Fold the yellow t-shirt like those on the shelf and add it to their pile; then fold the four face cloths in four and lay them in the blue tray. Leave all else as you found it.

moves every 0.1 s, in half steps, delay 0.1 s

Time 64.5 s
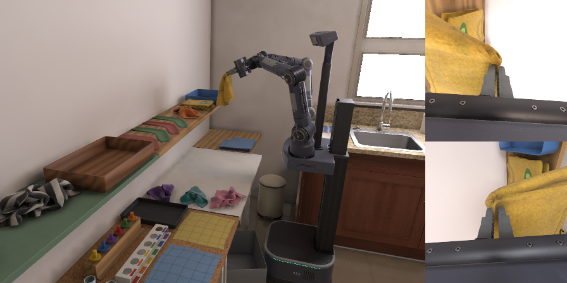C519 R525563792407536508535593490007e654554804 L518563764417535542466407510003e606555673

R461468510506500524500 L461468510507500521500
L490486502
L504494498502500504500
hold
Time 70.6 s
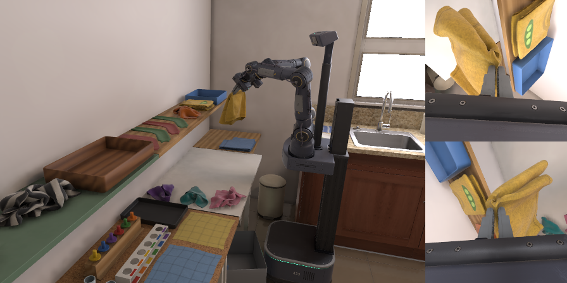C519 R551596766441576527558564449006e648553795 L532596744463576554442436550003e612556661

R524554455485526485500 L507556475485528485500
R524554455485528485500 L507556475483528486500
R524556455483528486500 L507556475481526486500
R522556456482526488500 L506554478482526488500
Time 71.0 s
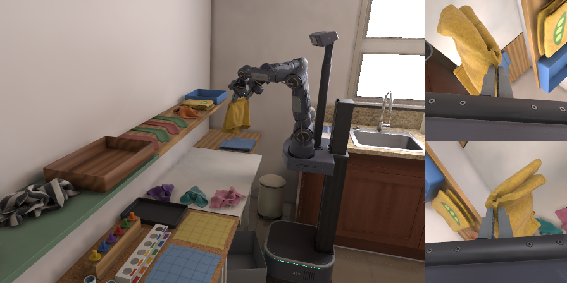C519 R555609756457586528552549430006e642553787 L533609738485585550448450569003e605558662

R526556454482526488500 L508556477480528489500
R524554455480526489490 L508554477480528489500
R523556453480528489500 L509556476480528489500
R520554455481528491500 L508554479479526492500e457518507
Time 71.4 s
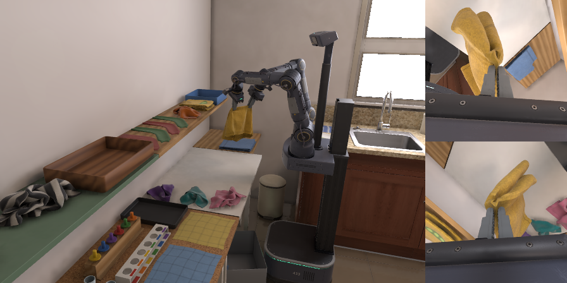C519 R559619747467591524542537417006e637554782 L534619734499591540458463583003e597561665

R519556453479528492500 L508556477479526492500
R510558446482526494500 L499558472482526494500
R500560439485526496500 L491562465485528496500
R493562433488528497500 L487564460488528497500
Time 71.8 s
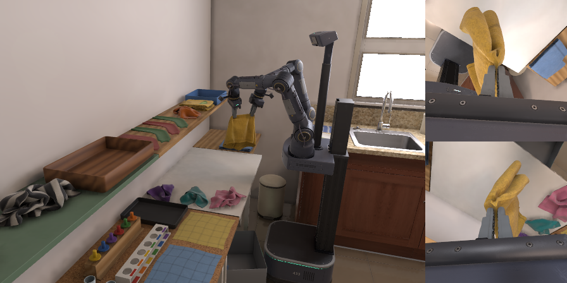C519 R561633735477596518525523406005e631556775 L533633728511596526476478594003e589565666

R492564431486528497500 L485562461488528498500
R491564434487528499500 L488562462487528501500
R491564434487528499500 L488564462487528501500
R491560434487528501500 L489562463487526499500
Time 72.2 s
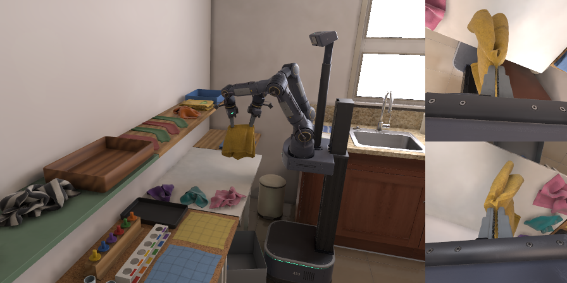C519 R559645723482597514508516402005e623562764 L531645720516597516492485599003e582569666

R491564432487528501500 L488564462487528499500
R488562436487526501500 L489562463487528501500
R488562436486528502500 L490562461488528503500
R487562434486528504500 L492562460486528504500
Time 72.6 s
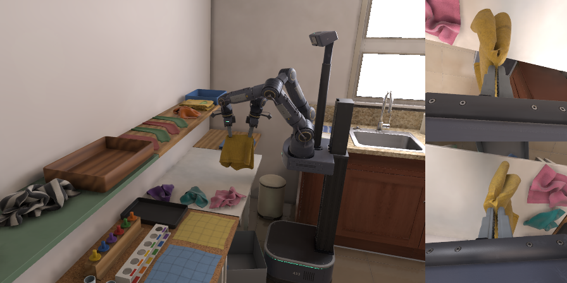C519 R556659707484598508486506401005e616569753 L527660711518598503514495599003e576574667

R487562440488526503500 L492562466488526503500
R485560474492516501500 L488560492493518503500
R482556510 L482556519
R479558533 L479556533
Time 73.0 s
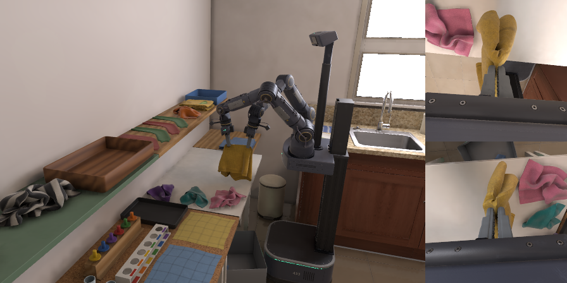C519 R553670700484599505474500403005e611576747 L525671707517599495527500596003e570579669

R482558538 L481558536
R492558551 L489558550
R500558567 L500558567
R504556576 L504556576
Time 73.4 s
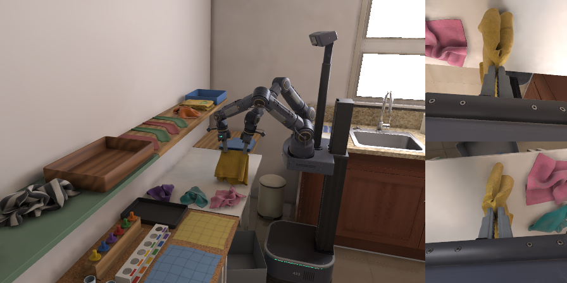C519 R550684711484599504474500403005e607579749 L521685718517598495527500596003e563587676

R507558577 L506558576
R509552566 L509552566
R514546557 L513546560
R516542554 L515540555
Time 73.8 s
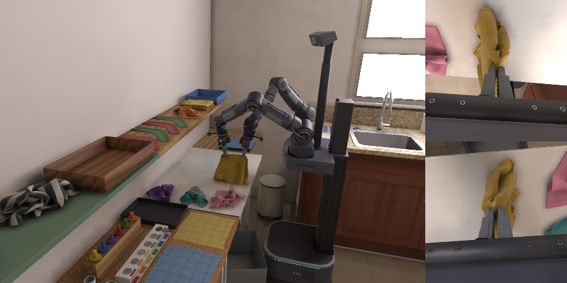C519 R551696725484599504474500403005e603580754 L523696732516599495527500596003e557595686

R516540554 L516538554
R515540556 L516540554
R516540554 L515540555
R516542554 L516542554
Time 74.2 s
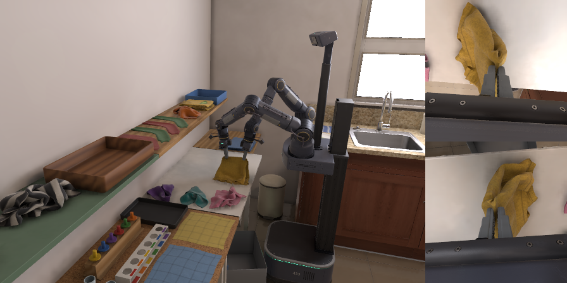C519 R554704736484599504475500403005e601581756 L526704743516599495527500596003e555602695

R516542554 L516542554
R516542552 L516542552
R516544552 L515544550
R517544549 L515544550
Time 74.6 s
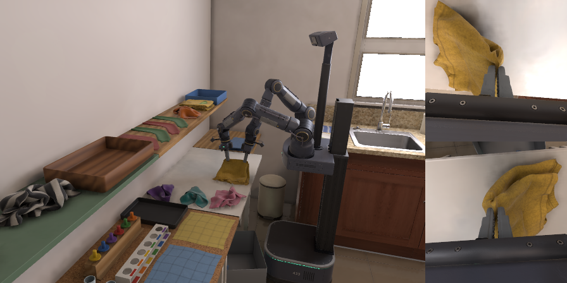C519 R557713746484599504475500403005e597585759 L529713754516599495527500596003e554609704

R517544549 L517544549
R518544551 L518544551
R516546552 L517546549
R515544550 L515544550
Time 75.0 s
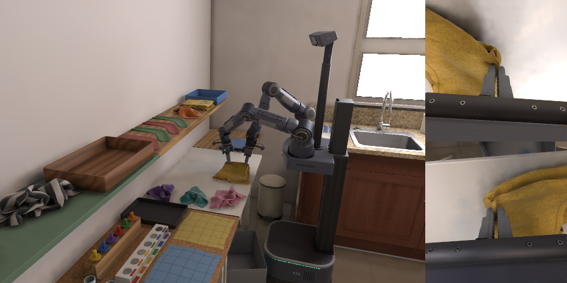C519 R560723757484599504475500403005e593590760 L532723764516599495527501596003e554618713

R515542546 L515542546
R513526529 L511526530
hold
R503498501501502502500
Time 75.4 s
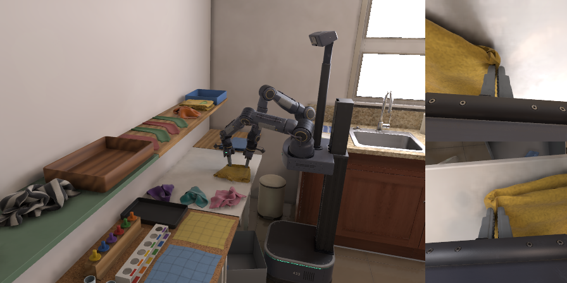C519 R562729763484599504475500403005e590595762 L533729770516599495527501596003e555624719

hold
hold
hold
hold
L503498501
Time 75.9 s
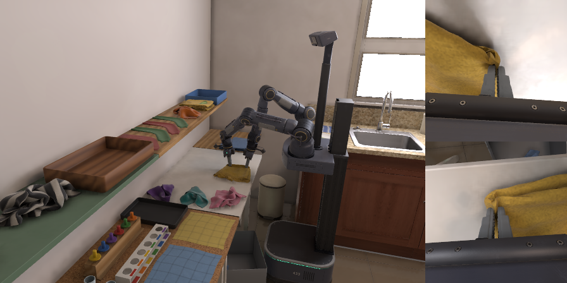C519 R562729763483598504474500403005e590595761 L533729770516599495527500596003e555624718

L501498502
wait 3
R502500499
hold
R502500499500500500510 L502500499500500500512
hold
hold
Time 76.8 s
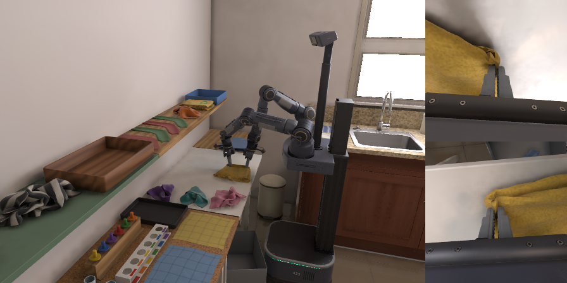C519 R562729763483598504474500403005e590595761 L533729771516599495526500596003e555624719

hold
hold
hold
hold
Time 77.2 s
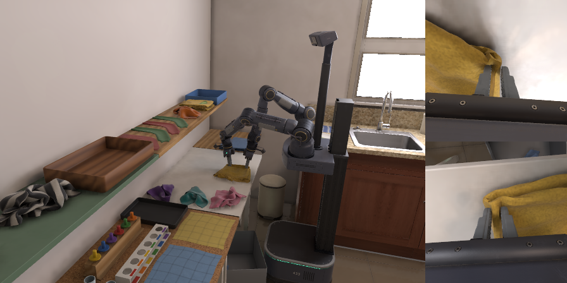C519 R562729763483598504474500403015e590595761 L533729771516599495527500596015e555624719

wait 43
R500498500500500500515 L502498499500500500515
hold
hold
hold
hold
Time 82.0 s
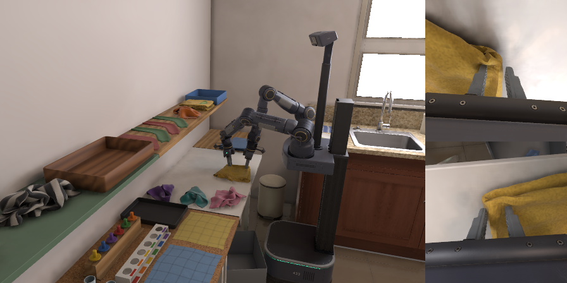C519 R561729763483598504474500403030e590595761 L533729770516599495527500596030e555624719

R503484501 L503482501
R503460501 L503460501
R502442499 L503442501
R504436498 L502436499
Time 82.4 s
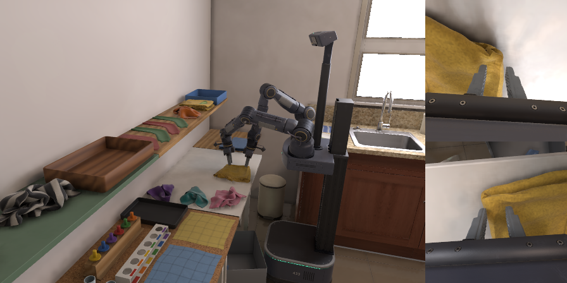C519 R561721763483598504474500403030e593589763 L533721771516599495527500596030e555619717

R497442477 L491440478
R486450441 L474448444
R476454413e519484483 L458454416
R474456404e515490478 L454454409
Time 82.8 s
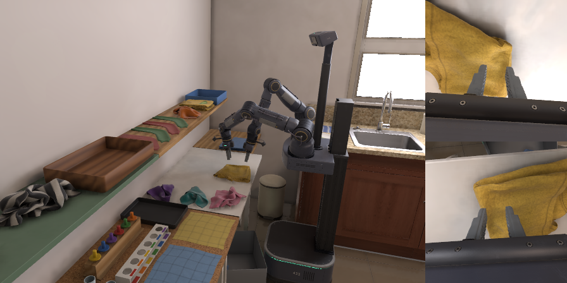C519 R558710751483598504474500403030e598582763 L527711759516599495526500596030e555611709

R473454407e513494475 L455454410
R474454404e513496469 L458454411
R483466429e508500477 L469466433
R493484464e502502488 L486482467
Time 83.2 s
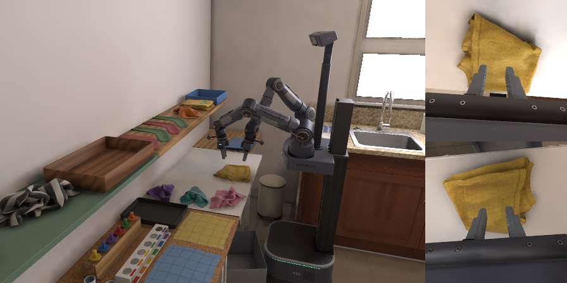C519 R553703734483598505474500403030e601581757 L519703743516599496527500596030e554604696

Re499502498
hold
hold
hold
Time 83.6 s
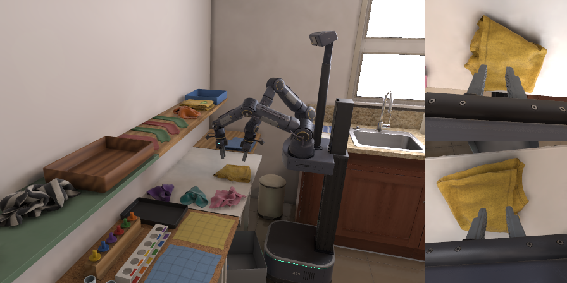C519 R553703734483598505474500403030e601581756 L519703743516599495527500596030e554604695

L502500499
R501508502e497512503 L501508502e500512504
R503524501e497528503 L503524501e500528504
R503542501e496544502 L503540501e499544503
R503552501e495552498 L502552499e496552502
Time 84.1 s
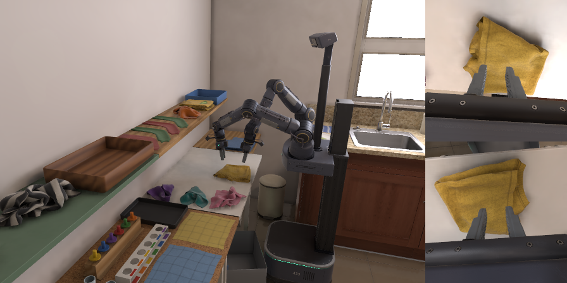C519 R553709734483598505474500403030e601586757 L519709743516599495527500596030e554609696

R503552501e495552498 L502552499e497552503
R502544499e497546499 L503546501e499548503
R503540501e498544501 L503540501e499546503
R503538501e498542501 L503538501e498544501
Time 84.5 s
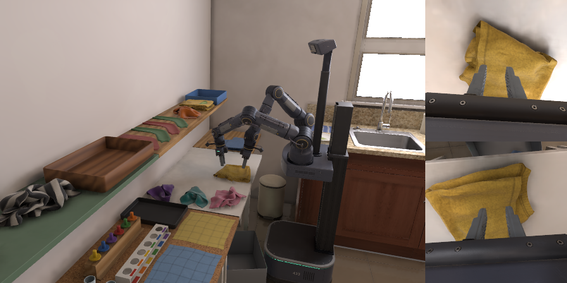C519 R553718734483598505474500403030e600595756 L519718743516599495527500596030e554618696

R501538502e499542503 L502538499e500544500
R501530502e502538506 L503530501e502540499
R503514501e503522507 L503514501e502524499
Re502508504
